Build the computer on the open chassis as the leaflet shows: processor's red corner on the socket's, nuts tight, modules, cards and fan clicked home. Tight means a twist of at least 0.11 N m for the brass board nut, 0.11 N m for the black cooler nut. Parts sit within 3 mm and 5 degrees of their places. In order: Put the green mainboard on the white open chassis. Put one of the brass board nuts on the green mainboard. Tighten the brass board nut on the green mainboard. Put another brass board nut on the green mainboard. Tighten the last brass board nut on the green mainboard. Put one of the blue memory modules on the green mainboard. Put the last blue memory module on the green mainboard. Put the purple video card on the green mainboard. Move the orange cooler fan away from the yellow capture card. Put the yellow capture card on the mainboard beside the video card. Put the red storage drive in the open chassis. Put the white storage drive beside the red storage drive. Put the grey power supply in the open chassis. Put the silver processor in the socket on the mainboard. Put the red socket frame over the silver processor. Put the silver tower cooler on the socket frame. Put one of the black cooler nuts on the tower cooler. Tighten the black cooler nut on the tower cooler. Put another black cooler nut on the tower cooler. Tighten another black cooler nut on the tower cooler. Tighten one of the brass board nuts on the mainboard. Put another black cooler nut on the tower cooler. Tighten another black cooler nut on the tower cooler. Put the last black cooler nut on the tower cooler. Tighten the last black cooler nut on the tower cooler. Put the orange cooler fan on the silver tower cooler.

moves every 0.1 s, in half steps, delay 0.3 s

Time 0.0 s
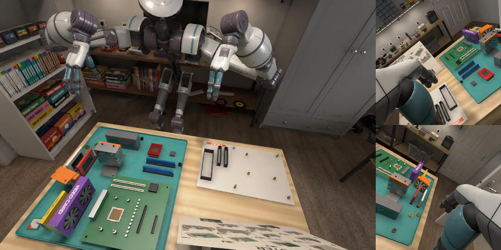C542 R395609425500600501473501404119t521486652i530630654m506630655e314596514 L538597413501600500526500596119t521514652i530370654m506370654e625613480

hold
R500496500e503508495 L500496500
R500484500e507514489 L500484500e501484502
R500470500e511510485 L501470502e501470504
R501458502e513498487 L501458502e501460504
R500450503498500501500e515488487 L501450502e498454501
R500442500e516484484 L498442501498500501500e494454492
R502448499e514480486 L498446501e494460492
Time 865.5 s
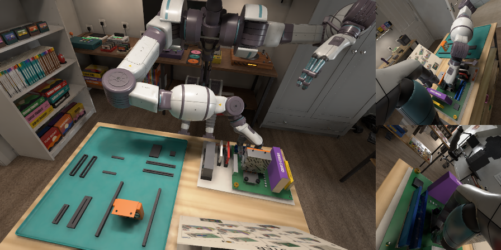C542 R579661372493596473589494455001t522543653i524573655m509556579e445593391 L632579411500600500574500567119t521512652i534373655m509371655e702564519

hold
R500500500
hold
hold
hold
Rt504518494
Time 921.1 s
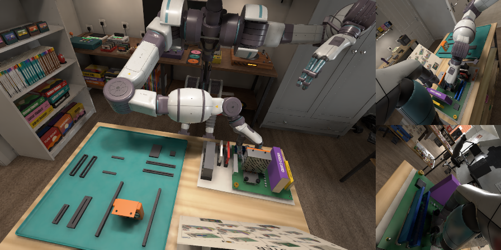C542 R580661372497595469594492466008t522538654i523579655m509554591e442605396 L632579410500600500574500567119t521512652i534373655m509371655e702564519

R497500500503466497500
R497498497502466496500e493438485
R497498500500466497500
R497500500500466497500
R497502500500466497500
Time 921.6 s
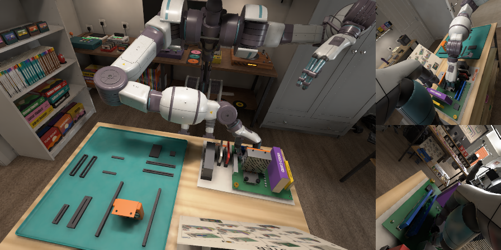C542 R579661372508596472600491496008t522538654i523579655m509554593e437593394 L632579411500600500574500567119t521512652i534373655m509371655e702564519

R497502497500468497500
R497504497497468497500
R499504498497476497500e509480495
R500500500
hold
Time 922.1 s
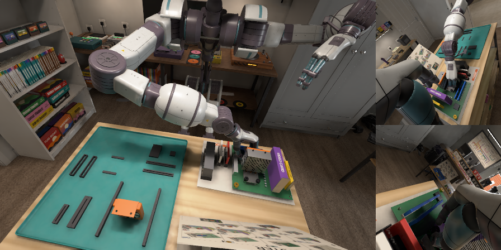C542 R579661372519595474596489527008t522538654i523578655m509554593e438576390 L632579411500600500574500567119t521512652i534373655m509371655e702564519

hold
Rt500501500i500499500
Rt500505500i501495500
Rt500506500i501494500
Rt500506500i501494500
R500500500500498500500t499500500i500494500
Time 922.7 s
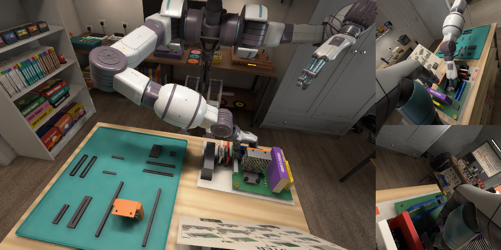C542 R579661372521594475593488534008t522538654i523578655m509554593e439573389 L632579411500600500574500567119t521512652i534373655m509371655e702564519

Rt500507498i501494498
Rt501514495i502488495m500500497
Rt502521493i503482493m500499496
Rt502521493i503482493
R501500502m500500496
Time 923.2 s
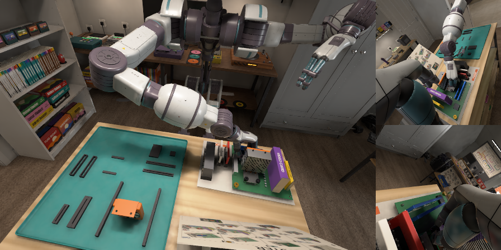C542 R579661372522594475593488535003t521541654i524573656m509554593e439574389 L632579411500600500574500567119t521512652i534373655m509371655e702564519

Rm500500496
R503502500500506500500m500500496
R503502500500512500500m500500496
R501502502500516500500e503486497
R501502502500518500500m500500496
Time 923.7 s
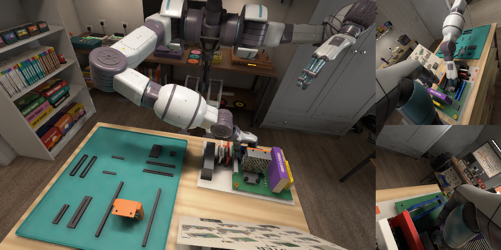C542 R579662372522595475593488535000t521542653i524572655m509554587e439574389 L632579410500600500574500567119t521512652i534373655m509371655e702564519

R503500500500514500500e498506501
Rt505520493m500501497
hold
hold
R503502500500506500500t506520493m500501499
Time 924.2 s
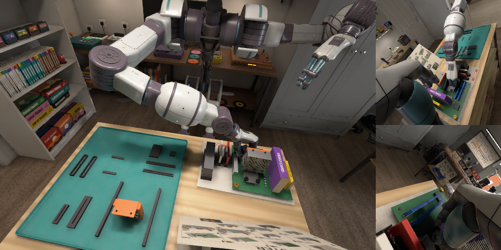C542 R579662372518595473597488522000t519542653i525572654m509554581e439572389 L632579411500600500574500567119t521512652i534373655m509371655e702563519

R503502500500514500500
R501502502500518500500
R502502499500518500500
R502502499498512501500e495528507
hold
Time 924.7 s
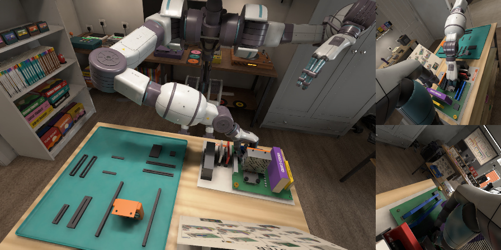C542 R579662372517595472598488517001t519541653i525571654m509556579e438576390 L632579411500600500574500567119t521512652i534373655m509371655e702563519

Rt506521493i502484494
hold
R500502500500502500500
R500502500500508500500
R503502500500514500500
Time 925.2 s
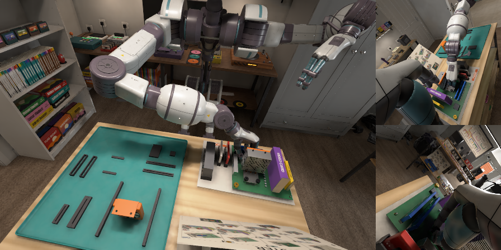C542 R579662372514595471599488509001t520542653i525571654m509556579e437582391 L632579411500600500574500567119t521512652i534373655m509371655e702564519

R503502500500518500500
R501500502500516500500
R500500500498510501500
hold
R500500500500502500500
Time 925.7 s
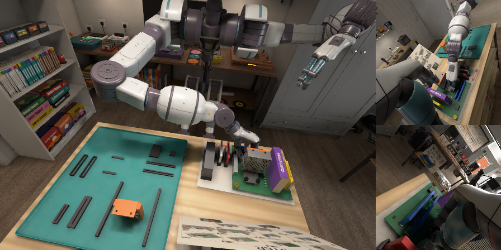C542 R579662372512595470599488500002t521542653i524571654m509556579e436588393 L632579411500600500574500567119t521512652i534373655m509371655e702564519

Rt506521494i502485495
hold
R503502500500506500500
R503502500500514500500
R504502502500518500500
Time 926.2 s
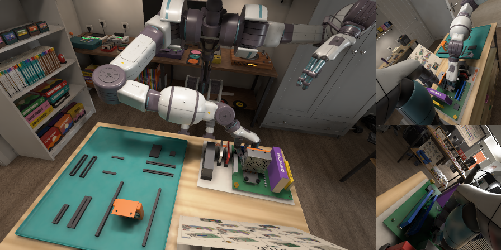C542 R579662372510595469599488496001t521542653i524572654m509556579e436591394 L632579410500600500574500567119t521512652i534373655m509371655e702564519

R503502500500518500500
hold
R503502500498504501500
hold
hold
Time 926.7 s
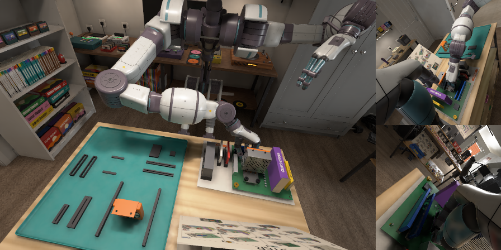C542 R579662372506595469598488484001t522542654i524573655m509556579e436597396 L632579411500600500574500567119t521512652i534373655m509371655e702564519

R500500500
hold
Rt505520493i503483494
hold
Rt504517494i502485495
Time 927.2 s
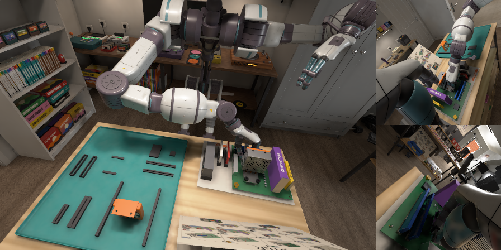C542 R579661372505595468598489483001t522543654i524573655m509556579e437598396 L632579411500600500574500567119t521512652i534373655m509371655e702564519

Rt502507498i501494498
Rt500499500i500501500
hold
Ri500501500
Rt500499500i500501500
Rt500498500i499502500
Rt500496500i499504500
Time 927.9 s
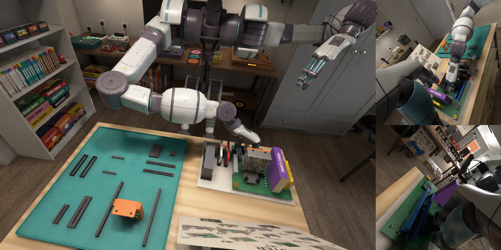C542 R579661372505595468598489483005t522540654i524575655m509556579e437598396 L632579411500600500574500567119t521512652i534373655m509371655e702564519

hold
Rt500498500i500502500m500500502
Rm500501504
R500500500500496500500
R500500500500490503500t500499500m500500502
R500500500501480504500m500499502
R499498498503468503500
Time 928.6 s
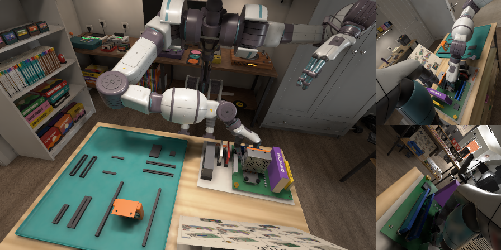C542 R579661372505595468598489483009t522538653i523578655m509556581e437598396 L632579411500600500574500567119t521512652i534373655m509371655e702564519

R497500497504462502500m500499502
R497502497504464499500m500500502
R499502498503476500500t500501500m500499504
Rm500499504
R500500500m500500503
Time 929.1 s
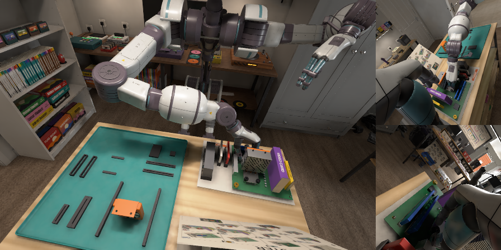C542 R579661372510595470600491504010t522537653i524578655m509555584e437585392 L632579410500600500574500567119t521512652i534373655m509371655e702564519

Rm500500502
Rt500502500i500498500m500500505
Rt500505500i501495500
Rt500506500i501494500
Rt500501500i501494500
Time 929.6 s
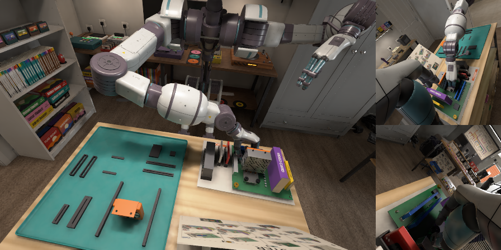C542 R579662372513595472599491515008t522538653i524578655m509554589e438578390 L632579411500600500574500567119t521512652i534373655m509371655e702564519

Ri501494500
R500502500t500508498i501493498m500500499
Rt501518495i502485495m500500496
Rt502526492i503479491
Rt503525491i504478491m500500496
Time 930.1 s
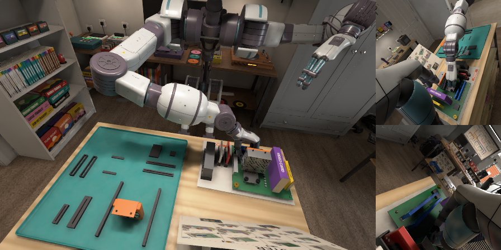C542 R579661372513595473598491515004t522539654i524574656m509554593e438578390 L632579411500600500574500567119t521512652i534373655m509371655e702564519

R500502500t503525491i504477491m500500496
R501504502m500500496
R500504503500504500500t504524492m500500496e498506501
R501504502500512500500m500500496e497520505
R501504502500516500500
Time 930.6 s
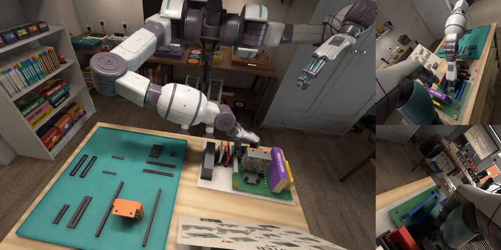C542 R579661372513595473599491515001t521542653i524572655m509554588e438578390 L632579411500600500574500567119t521512652i534373655m509371655e702564519

R501504502500516500500i504479492m500500496
R500504500500510500500
R500504500
Rt507525492m500501498
hold
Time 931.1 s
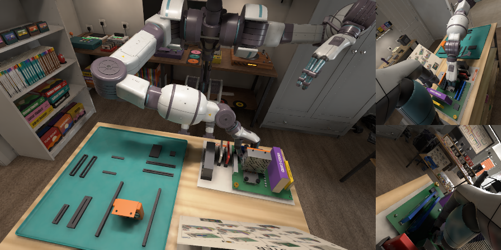C542 R579661372511595471599490505001t519542653i524571655m509554582e437584392 L632579411500600500574500567119t521512652i534373655m509371655e702563519

hold
R501504502500506503500
R501504502501512502500
R501504502501516502500t508525492
R501504502500516503500
R501504502498512501500
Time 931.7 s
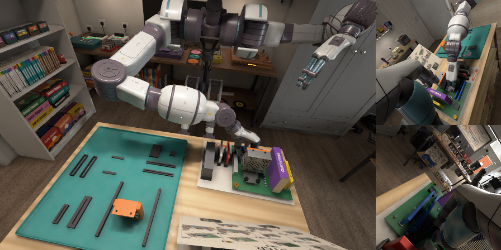C542 R579661372510595471600490501001t519542654i525571655m509555579e437586392 L632579411500600500574500567119t521512652i534373655m509371655e702563519

hold
hold
R500504500501506502500t510525491
R502504499501514502500
R503504500498516501500
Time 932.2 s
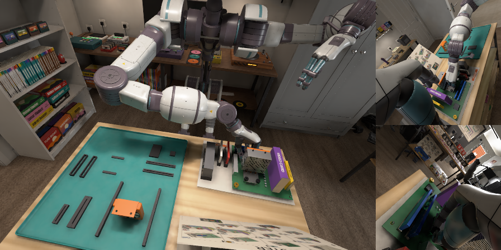C542 R579661372507595470599490491001t519542654i526571655m509555579e437592394 L632579411500600500574500567119t521512652i534373655m509371655e702563519

R501504502498516501500
hold
hold
hold
R501504502500508500500
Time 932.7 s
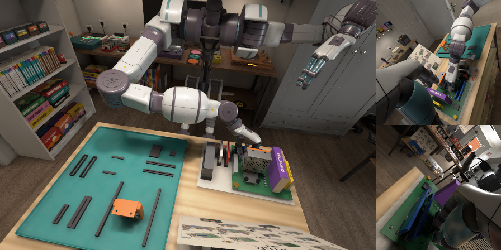C542 R579661372503595470598490480001t520542654i526571655m509555579e438597395 L632579411500600500574500567119t521512652i534373655m509371655e702563519

R503504500500514500500
R503504500500516500500e513518500
R501504502500516500500t510525491i502480492
R501504502500510503500
R501504502500504503500
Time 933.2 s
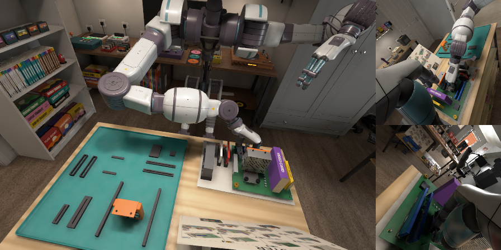C542 R579661372502595470596490474001t521542654i526571655m509555579e439600396 L632579411500600500574500567119t521512652i534373655m509371655e702563519

hold
R501502502
R501502502500502500500
R503502500500508500500
R503502500500514500500t505524491
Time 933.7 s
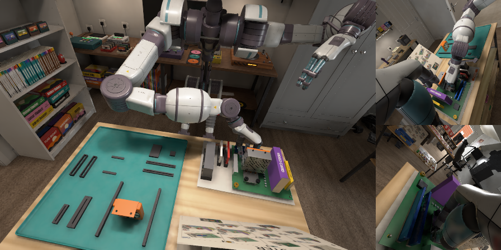C542 R579661372499595470594491467001t524543654i524572655m509555579e440602396 L632579410500600500574500567119t521512652i534373655m509371655e702564519

R503502500500516500500
R503502503499514498500
R503502503499510498500
R503502500500504500500
hold
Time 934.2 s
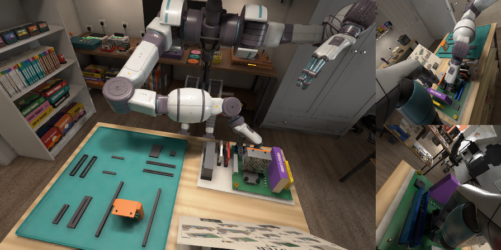C542 R579661372496595470591491459001t525543654i524572655m509555579e442604396 L632579411500600500574500567119t521512652i534373655m509371655e702564519

Rt504524491
hold
R503502503500506500500
R504502502500514500500
R504502502500516500500
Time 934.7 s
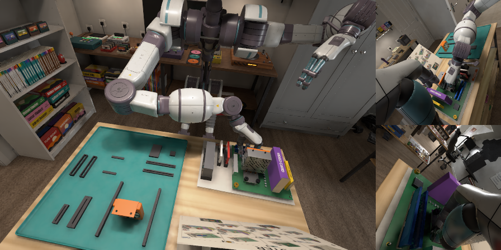C542 R579661372495595470589491456001t525543654i524573655m509555579e443606396 L632579411500600500574500567119t521512652i534373655m509371655e702564519

R503502500500516500500
Rt504524492i504478492
hold
hold
Rt501512496i501489496
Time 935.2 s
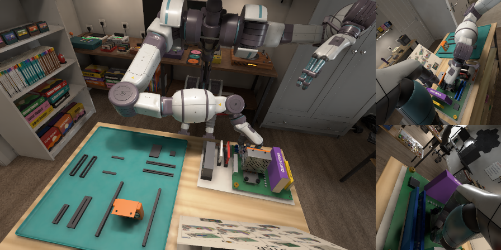C542 R580661372492595471583491446001t524543653i524572655m509555579e446609397 L632579411500600500574500567119t521512652i534373655m509371655e702564519

Rt500500499i499500500
Rt500499500
Ri500501500
Rt501500500
Rt501500500i500501500
Rt501496500i500505500
Ri500506499
hold
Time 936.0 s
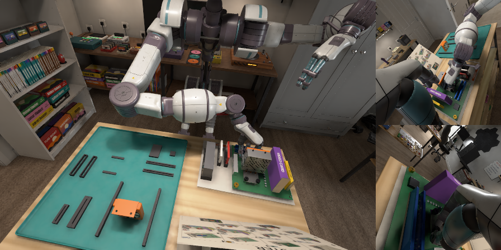C542 R580661372492595471583491446004t523540654i524574655m509555579e446610397 L632579411500600500574500567119t521512652i534373655m509371655e702564519

Ri499504500
R500500500500498500500i500501501
R500498500500492503500i500499501
R500496500503482503500i500498500e491470492
R500496500504472502500t500501500i500498500m500500501
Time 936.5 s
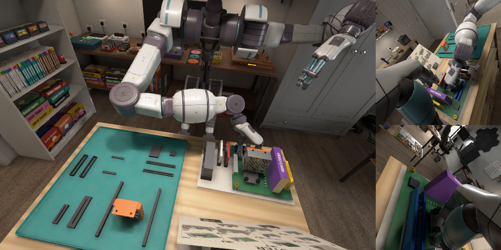C542 R580662372492595471583491446011t524536654i523580655m509555579e446610397 L632579410500600500574500567119t521512652i534373655m509371655e702564519

R497496497504466499500m500500502
R496500498504464499500t499501500i500499500m500499506
R496498498503464497500t498501500m500499504
R496498498503462497500m500499509e478446490
R496498498503462497500
